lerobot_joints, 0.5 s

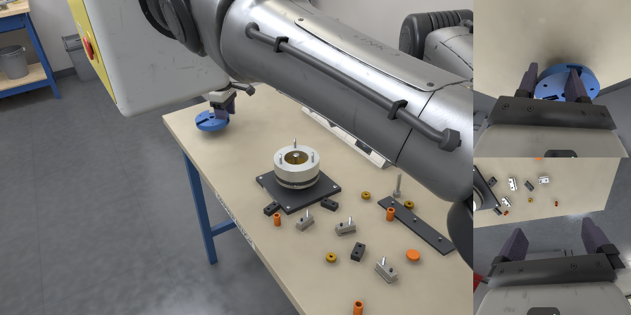R joints 11 82 -27 144 73 -87 57, 283 -348 339, 0 0 -100, 0 -100 0, 94. L joints 43 70 -99 102 54 -44 -6, 305 431 57, 0 0 -100, -82 -57 -1, 47. Torso joints 597. Base. Camera -141 -663 698, 32 75 -58, 88 -46 -11
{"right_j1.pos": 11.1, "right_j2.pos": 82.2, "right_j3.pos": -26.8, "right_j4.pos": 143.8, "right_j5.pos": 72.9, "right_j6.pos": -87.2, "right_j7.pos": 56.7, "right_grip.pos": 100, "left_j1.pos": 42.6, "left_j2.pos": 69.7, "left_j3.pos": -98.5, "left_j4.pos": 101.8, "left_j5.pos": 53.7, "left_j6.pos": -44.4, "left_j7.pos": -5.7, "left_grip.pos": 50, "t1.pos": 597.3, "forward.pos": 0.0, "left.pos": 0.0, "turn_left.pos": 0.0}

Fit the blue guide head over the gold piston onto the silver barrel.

{"right_j1.pos": 11.1, "right_j2.pos": 82.2, "right_j3.pos": -26.8, "right_j4.pos": 143.8, "right_j5.pos": 72.8, "right_j6.pos": -87.2, "right_j7.pos": 56.7, "right_grip.pos": 100, "left_j1.pos": 45.4, "left_j2.pos": 63.9, "left_j3.pos": -95.4, "left_j4.pos": 113.9, "left_j5.pos": 49.2, "left_j6.pos": -59.8, "left_j7.pos": 21.4, "left_grip.pos": 40, "t1.pos": 597.3, "forward.pos": 0.0, "left.pos": -0.1, "turn_left.pos": 0.0}
